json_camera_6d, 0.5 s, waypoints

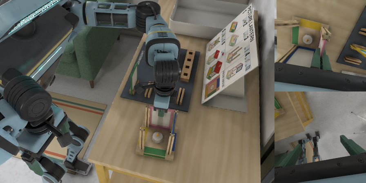R -216 151 684, 0 66 75, -39 69 -61, 110. L 88 76 979, 0 66 75, 21 -73 65, 3. Base. Camera 904, 0 -66 -75
{"right": {"position": [-0.216, 0.151, 0.684], "rotation": [0.922, 0.291, -0.256, -0.388, 0.690, -0.610], "gripper": 0.110}, "left": {"position": [0.088, 0.076, 0.979], "rotation": [-0.977, -0.160, 0.142, 0.214, -0.730, 0.649], "gripper": 0.003}, "base": [0.000, 0.000, 0.000]}

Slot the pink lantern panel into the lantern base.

{"right": {"position": [-0.216, 0.151, 0.684], "rotation": [0.922, 0.292, -0.256, -0.388, 0.690, -0.610], "gripper": 0.110}, "left": {"position": [0.088, 0.082, 0.986], "rotation": [-0.977, -0.161, 0.141, 0.214, -0.729, 0.650], "gripper": 0.018}, "base": [0.000, 0.000, 0.000]}
